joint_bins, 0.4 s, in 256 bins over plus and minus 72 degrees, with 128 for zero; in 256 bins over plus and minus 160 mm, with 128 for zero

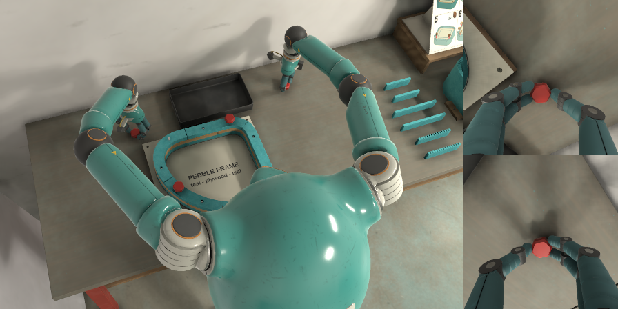R joints 79 41 -67 41 -96 80 -125, 622 -304 25, 0 1 -100, 77 -64 0, 24, tips 0 -21 146, 12 19 147, -12 21 147. L joints 90 48 -97 61 -77 67 81, 586 259 25, 0 0 -100, 63 78 0, 26, tips 0 24 146, 12 -19 147, -12 -20 147. Torso joints 474. Base. Camera -313 289 1325, 47 -20 -86, -33 -94 4

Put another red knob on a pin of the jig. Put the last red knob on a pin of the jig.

128 129 128 129 128 129 129 14 128 139 123 128 120 125 128 120 125 128 128 128 129 128 128 128 16 128 118 124 128 133 126 128 135 126 128 128 128 128
